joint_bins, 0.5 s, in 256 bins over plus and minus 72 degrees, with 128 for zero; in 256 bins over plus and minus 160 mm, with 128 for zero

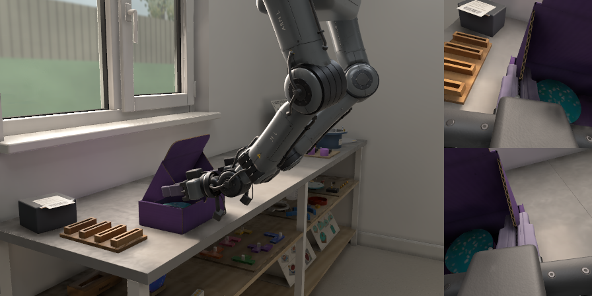R joints -25 -3 -28 73 35 27 10, 344 -103 113, 97 -6 -23, -7 -100 -3, 6. L joints -26 -4 -24 74 28 27 6, 349 105 114, 97 3 -23, 3 -100 2, 6. Torso joints 626. Base. Camera -339 1051 430, 47 -86 -17, -88 -48 0

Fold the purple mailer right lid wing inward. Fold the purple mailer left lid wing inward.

133 124 132 110 129 149 134 11 133 124 131 111 129 148 133 11 128 128 128 128
